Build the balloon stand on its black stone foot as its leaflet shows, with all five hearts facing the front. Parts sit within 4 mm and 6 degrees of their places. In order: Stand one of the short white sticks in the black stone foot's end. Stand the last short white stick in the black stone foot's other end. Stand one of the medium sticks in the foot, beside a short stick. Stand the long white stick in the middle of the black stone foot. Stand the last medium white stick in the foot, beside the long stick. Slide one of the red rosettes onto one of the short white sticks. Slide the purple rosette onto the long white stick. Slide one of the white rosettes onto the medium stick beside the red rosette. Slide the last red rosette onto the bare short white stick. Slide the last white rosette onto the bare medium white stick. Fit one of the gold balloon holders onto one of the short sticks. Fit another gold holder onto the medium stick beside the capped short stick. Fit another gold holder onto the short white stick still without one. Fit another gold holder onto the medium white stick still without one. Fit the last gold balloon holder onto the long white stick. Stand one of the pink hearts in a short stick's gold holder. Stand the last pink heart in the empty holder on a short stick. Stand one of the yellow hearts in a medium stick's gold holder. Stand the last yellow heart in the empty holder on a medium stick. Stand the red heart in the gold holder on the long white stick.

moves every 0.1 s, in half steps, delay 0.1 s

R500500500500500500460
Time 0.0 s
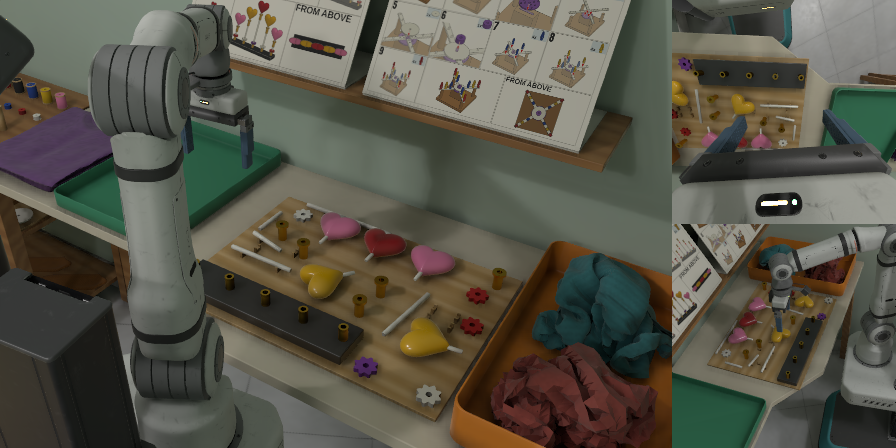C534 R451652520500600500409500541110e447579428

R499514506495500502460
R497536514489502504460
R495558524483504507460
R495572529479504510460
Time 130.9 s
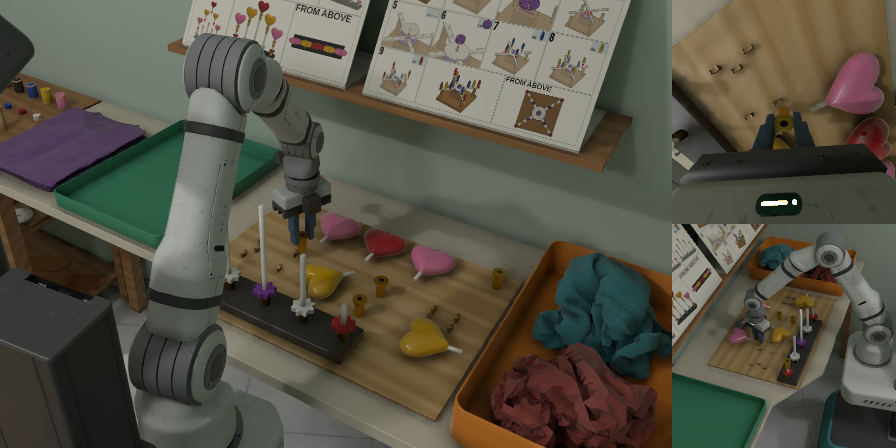C534 R487710542500600500581499559025e463593475

R459436462498486499500
R451432455498484499500
R448430452497484501500
R446430451499484502500
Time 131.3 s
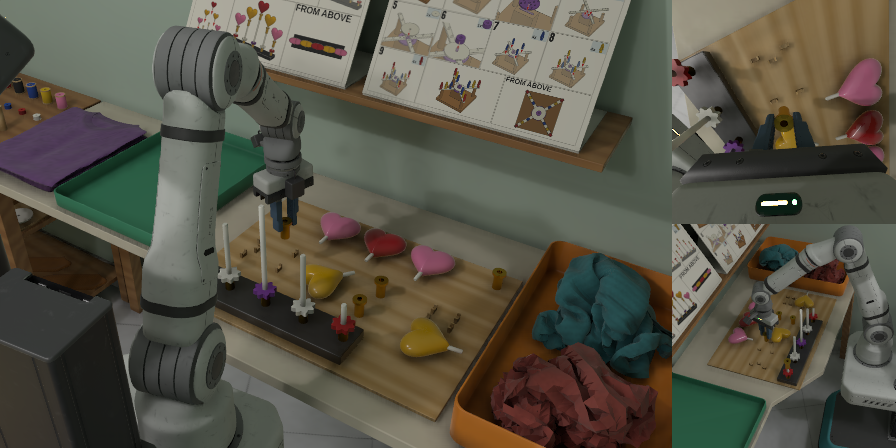C534 R478696534501600500574499567025e457586462

R447432449499482502500
R445432448499482502500
R445434448498482499500
R447436449498482499500
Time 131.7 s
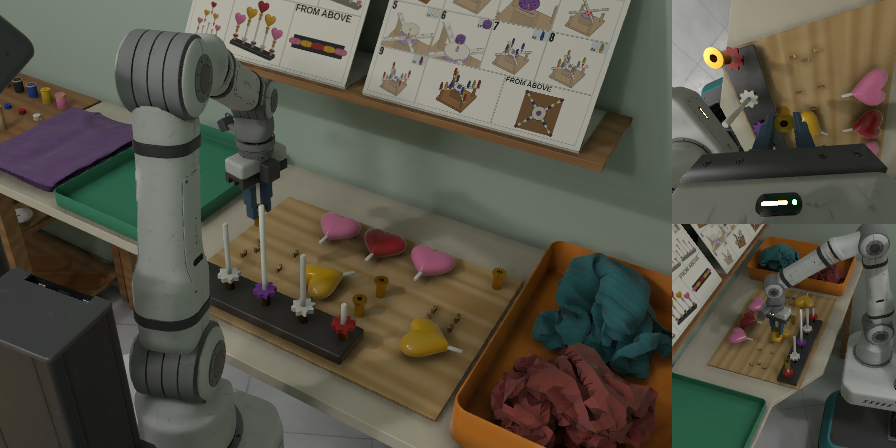C534 R466681523501600500565499576025e450581444

R451442451499484502500
R457450456499486502500
R464468464499488502500
R471486472499490502500
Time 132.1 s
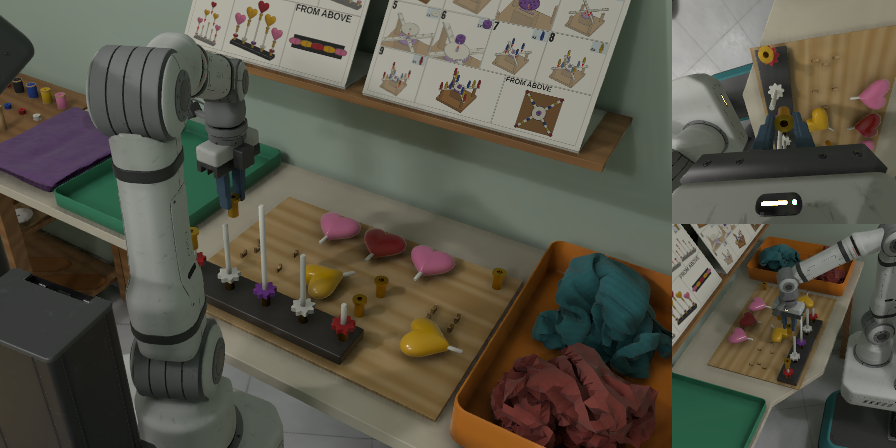C534 R456670513501600500556499583025e447579427

R486496484
hold
R500500500
hold
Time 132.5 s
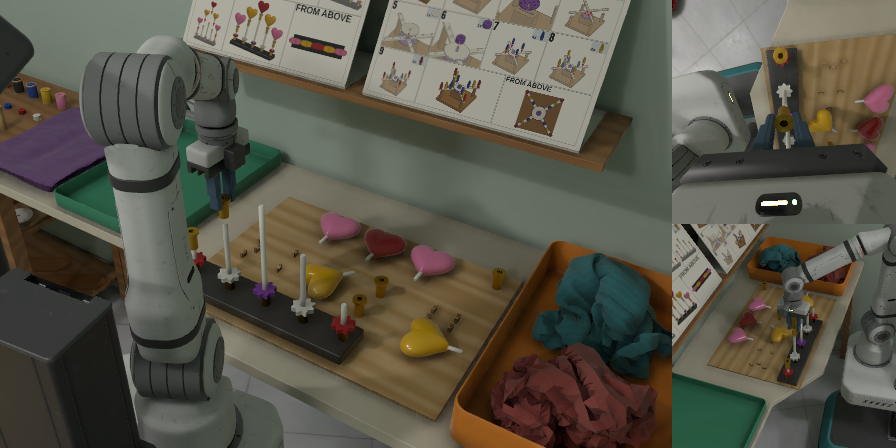C534 R453669510500600500553500585025e447579422

hold
R499504502501500498500
R501508503500500496500
R501512503
R500512500
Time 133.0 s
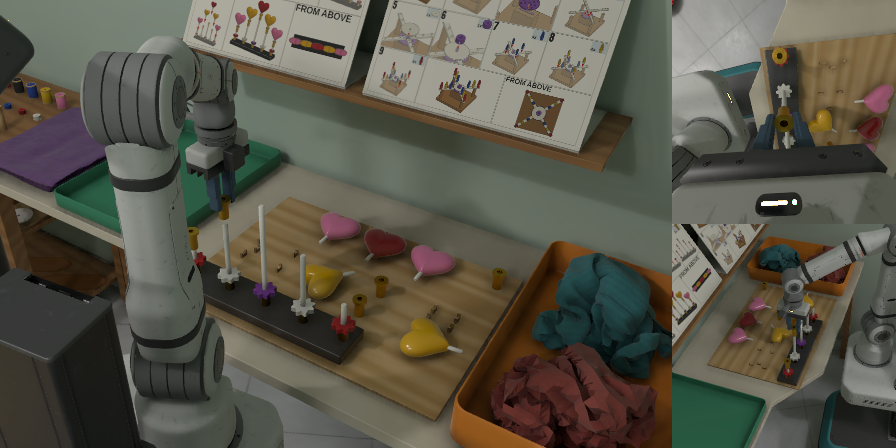C534 R453670510502600500553499585025e447579423

R500510500
R500510500
R500512500
R501512498
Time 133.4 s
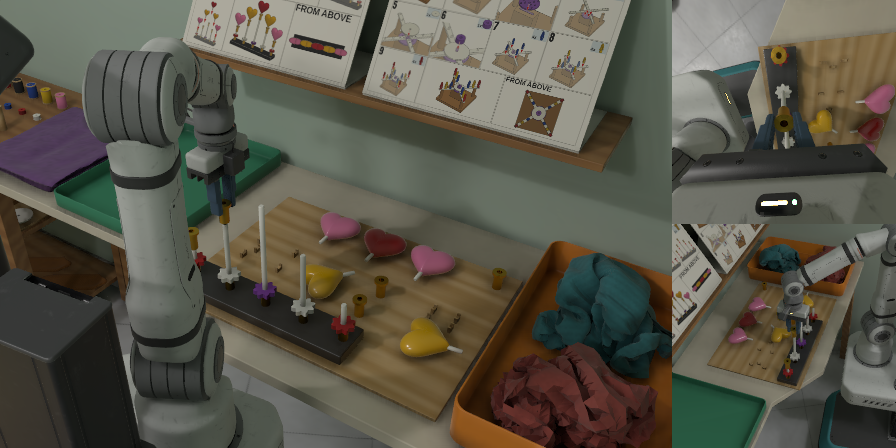C534 R453672511502600500553499585025e447579424

R501512498
R500510500
R500510500
R500512500
